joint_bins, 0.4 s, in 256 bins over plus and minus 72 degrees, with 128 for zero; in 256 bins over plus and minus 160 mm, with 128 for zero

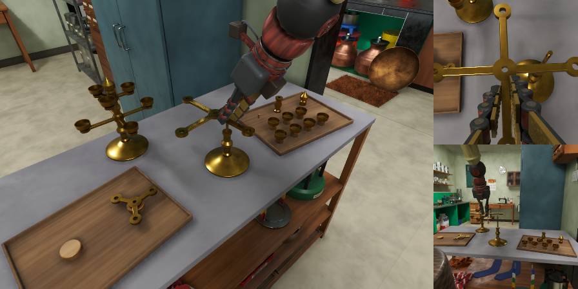R joints 15 16 6 124 75 10 90, 613 -108 1036, 53 2 -85, 5 -100 0, 12. Torso joints 261. Camera 260 232 1348, 59 -51 -63, -67 -74 -2

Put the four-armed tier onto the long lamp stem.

132 134 122 127 117 126 142 0 128
